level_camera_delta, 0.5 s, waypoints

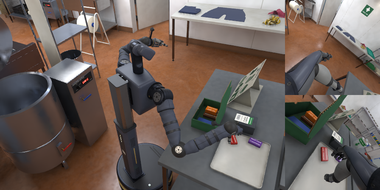R 483 1163 931, 10 99 -3, 58 -3 82, 67, tips 15 6 125, 21 88 126, 4 88 125, -12 88 122, -27 87 110. L 112 862 1706, 88 46 12, 23 -19 -95, 96, tips 15 12 123, 21 -106 124, 4 -106 125, -13 -107 122, -28 -104 102. Base. Camera 2104, -5 63 77, 100 8 0

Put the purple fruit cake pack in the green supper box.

R658515529503509502500t500500500i500500500r500500500l499504499 L500500500 B500500500
